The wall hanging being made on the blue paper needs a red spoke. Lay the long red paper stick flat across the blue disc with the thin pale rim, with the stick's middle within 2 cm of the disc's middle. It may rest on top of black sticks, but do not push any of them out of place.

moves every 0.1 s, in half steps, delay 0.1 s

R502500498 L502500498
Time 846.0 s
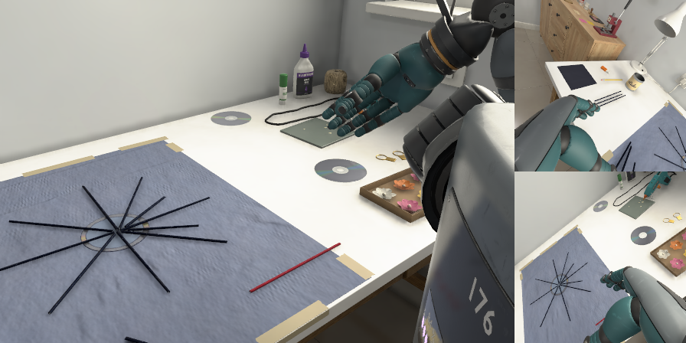C527 R527553391420556478505543590096t515488623i521606624m504606625r487607622l472604602e595575368 L440574286487551585593477528096t515512623i521394624m504394625r487393622l472396602e498579202

Rm500498500
Ri498500500m500481499r500489501l500498501
Ri496500500m500456485r500458494l502476507
R502498498i495500500m502444462r502436467l506446496
Rm502457456r503448447l507438468
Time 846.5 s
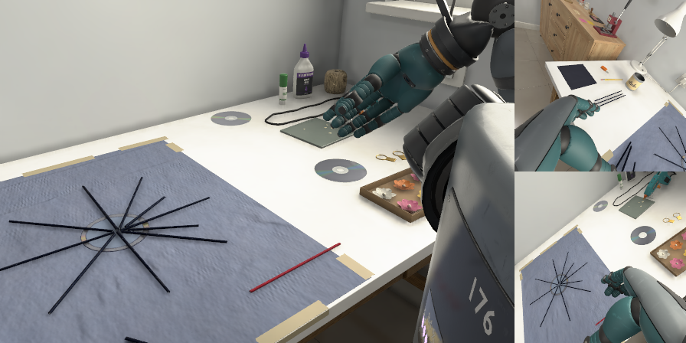C527 R527554391420556478505543590087t515488623i518605624m504574618r487579621l473591608e595575368 L440574286487551585593477528096t515512623i521394624m504394625r487393622l472396602e498579202

Ri498500500m502481468r502476454l504461454
Rm501495486r501496475l502487462
Rm500499493r500500493l500501484
Ri499499500m500500495r500500496l501500495
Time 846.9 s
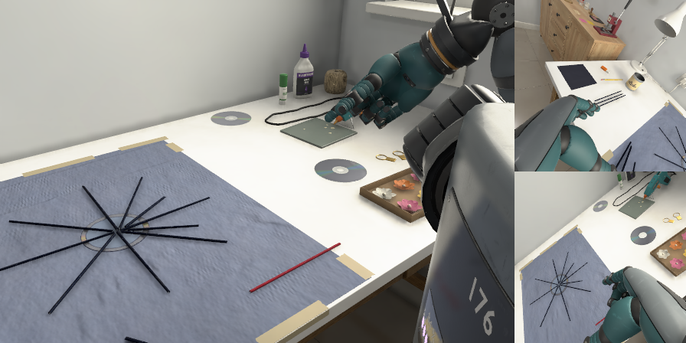C527 R527553391420556478505543590072t515488623i516605624m506544579r490540569l478539563e595575368 L440574286487551585593477528096t515512623i521394624m504394625r487393622l472396602e498579202

R502508500502496500500t500506501i499494501r500500498l501500497e504506489
R500520502506492501500t500511501i500489501e510516469
R501534506510488502500t500512501i500486499l500500499e503530460 L502498498
R500546510514484501500t500511499i500487493e489546457
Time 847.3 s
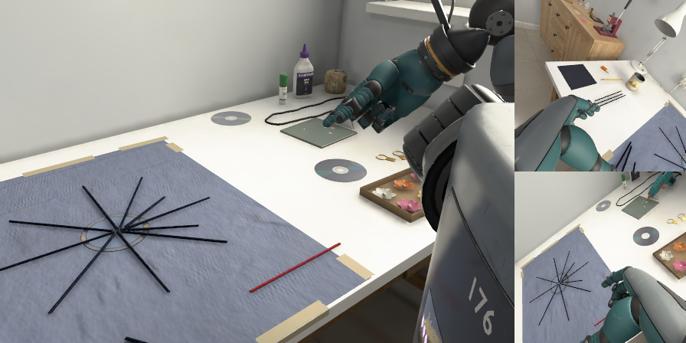C527 R527557391421556476501541591059t515496624i515596625m506544574r490540566l479539560e596576365 L440574286487551585593477528096t515512623i521394624m504394625r487393622l472396602e498579202

R500552510516480501500t500510494i500487486
R498554510516480499500t500512486i501488484
R498554510514480499500t500511484i501489489
R500552510514480499500t501510488i502490496
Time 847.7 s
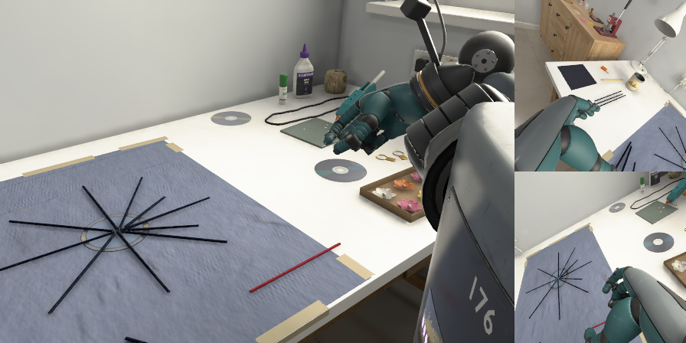C527 R526568394425559471487530594035t516511616i516578610m506544574r490540566l479539560e592586356 L440574286487551585593477528096t515512623i521394624m504394625r487393622l472396602e498579202

R501552508515480497500t501511494i501490500
R499552508517482495500t501511498i501489500
R499554506517482495500t501511499i500495500
R499554506515482495500t501508499i501496499
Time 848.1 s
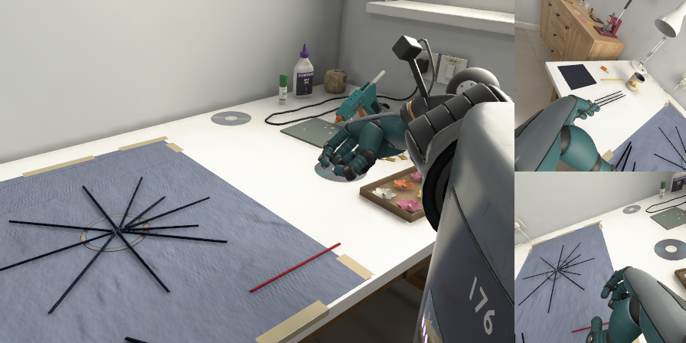C527 R526580396431565467473520594016t517523607i517566608m506544574r490540566l479539560e588593349 L440574286487551585593477528096t515512623i521394624m504394625r487393622l472396602e498579202

R499554506516480493500
R499552506516480493500t500497500
R499552506516482493500t500499499i501494498m500500499r500501499l500500499
R499554506516484491500t500499500i500499500m501500500r500501500l501500500
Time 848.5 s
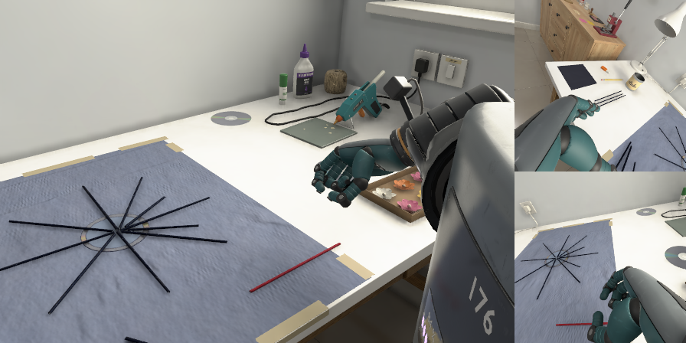C527 R526591397439571464461512591010t517529606i518564607m506544574r490540566l479539560e585596344 L440574286487551585593477528096t515512623i521394624m504394625r487393622l472396602e498579202

R499554504516482491500i500499500m501500500e486512487
R499552504516482491500t500506499i500496499m500500498r500500499l500500499
R497552504516484489500t500502501i499501501m499500500r500499500l500501500
R498552502517484487500t500502500i500499500l500500499
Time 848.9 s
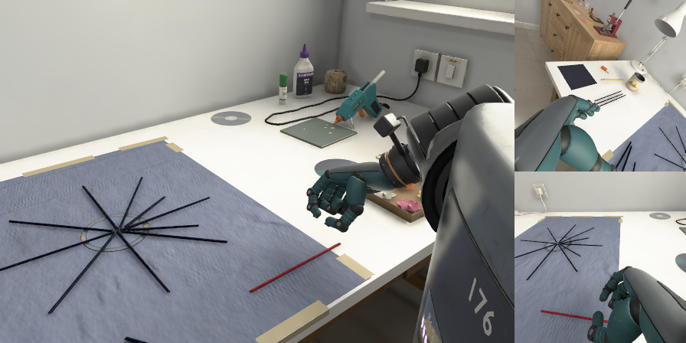C527 R525605398450580466448504586006t517530606i518560607m507544573r490541565l479539559e583598341 L440574286487551585593477528096t515512623i521394624m504394625r487393622l472396602e498579202

R500548500514484488500i499504501r500500501l500500501
R500540500512488490500m500500501
R500530500509492494500
R500520500507494495500
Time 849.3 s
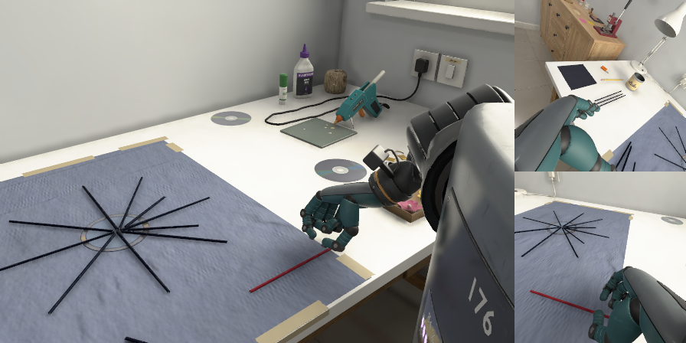C527 R525615399461587469440501580007t517531606i518563608m506543574r490540566l478539560e582599339 L440574286487551585593477528096t515512623i521394624m504394625r487393622l472396602e498579202

R502512500505496497500
hold
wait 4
R502498498
hold
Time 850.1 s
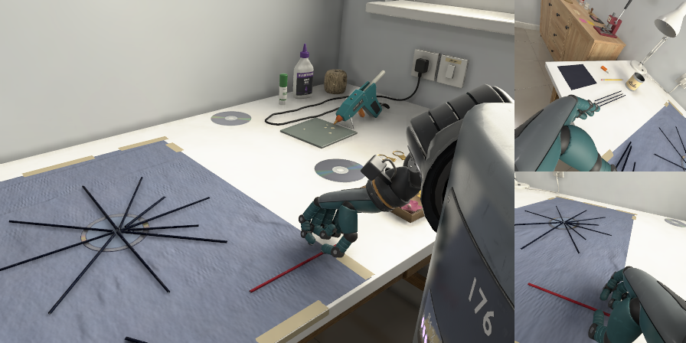C527 R525617399463588471438500578007t517531606i518563608m506543574r490540566l478539560e582599339 L440574286487551585593477528096t515512623i521394624m504394625r487393622l472396602e498579202

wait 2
R500502500
R500506500
R500510498
R502510498
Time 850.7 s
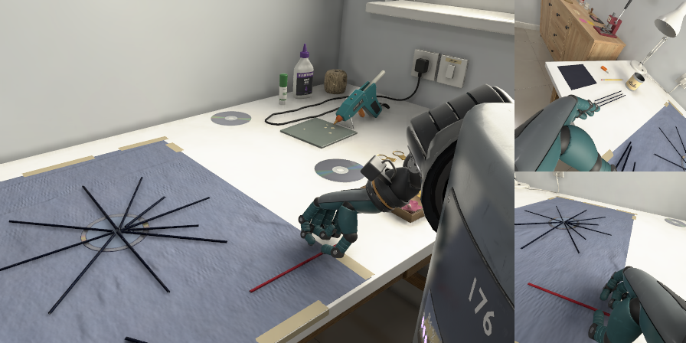C527 R525618399463588471438500578007t517531606i518563608m506543574r490540566l478539560e582599338 L440574286487551585593477528096t515512623i521394624m504394625r487393622l472396602e498579202

R502510498
R500510500
R500510500
R502510498
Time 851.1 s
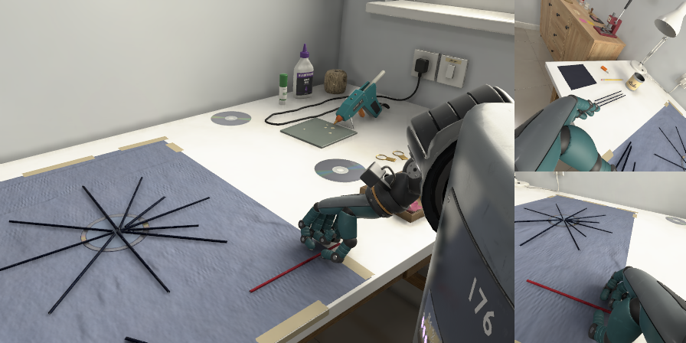C527 R525620399463588471438500578007t517531606i518563608m506543574r490540566l478539560e581600337 L440574286487551585593477528096t515512623i521394624m504394625r487393622l472396602e498579202

R502512498
R502512498
R502498498
Rt500499502i500499501
